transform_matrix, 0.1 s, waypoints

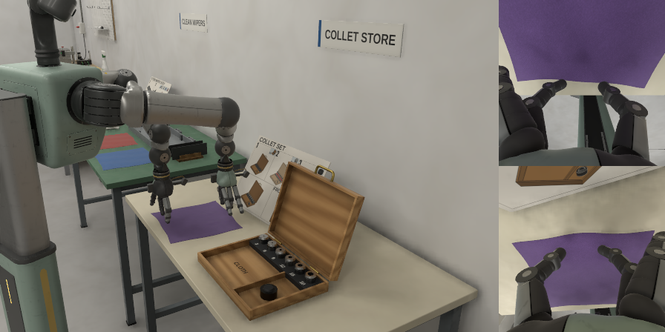R 580 -198 44, -1 1 -100, -44 -90 0, 50, tips 0 -35 145, 23 101 130, 0 33 147, -23 101 130. L 366 -88 47, 0 0 -100, -43 -90 0, 49, tips 0 35 145, 23 -102 129, 0 -32 146, -23 -101 130. Base. Camera -616 -1300 788, 73 60 -34, 63 -77 -1
right matrix: 0.900 -0.436 -0.008 0.580 -0.436 -0.900 0.005 -0.198 -0.009 -0.001 -1.000 0.044; gripper: 0.050; thumb: 0.000 -0.035 0.145; index: 0.023 0.101 0.130; middle: 0.000 0.033 0.147; ring: -0.023 0.101 0.130
left matrix: 0.902 -0.432 0.005 0.366 -0.432 -0.902 -0.003 -0.088 0.006 0.001 -1.000 0.047; gripper: 0.049; thumb: 0.000 0.035 0.145; index: 0.023 -0.102 0.129; middle: 0.000 -0.032 0.146; ring: -0.023 -0.101 0.130
base: 0.000 0.000 0.000

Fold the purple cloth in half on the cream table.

right matrix: 0.900 -0.437 -0.008 0.583 -0.437 -0.900 0.005 -0.202 -0.010 -0.001 -1.000 0.030; thumb: 0.000 -0.036 0.145; index: 0.023 0.103 0.129; middle: 0.000 0.033 0.146; ring: -0.023 0.103 0.129
left matrix: 0.902 -0.432 0.005 0.362 -0.432 -0.902 -0.004 -0.091 0.006 0.001 -1.000 0.032; gripper: 0.050; thumb: 0.000 0.035 0.146; index: 0.023 -0.103 0.130; middle: 0.000 -0.033 0.146; ring: -0.023 -0.103 0.129
